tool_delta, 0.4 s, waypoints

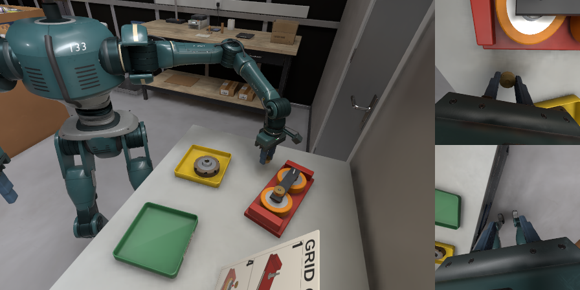R -436 377 283, -1 100 0, -97 -1 -25, 51. L 204 535 615, 0 100 1, -78 1 -63, 30. Base. Camera 583, 3 61 79, 100 -4 0

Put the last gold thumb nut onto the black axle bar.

R500500500 L510500432500500473470 B500500500
